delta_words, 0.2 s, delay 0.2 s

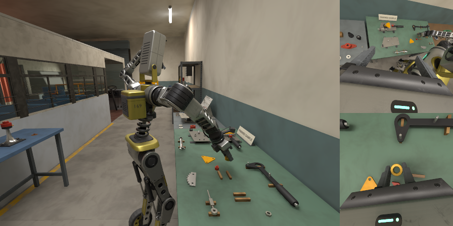R 298 423 791, 51 85 14, 28 0 -96, 31. L -68 -78 1383, 63 70 -35, -37 -14 -92, 110. Base. Camera 495, -1 22 98, 100 2 0

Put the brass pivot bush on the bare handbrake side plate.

R left 11 up 10 away 119 tipaway 1 ccw 16 close 30 L right 0 B500500500
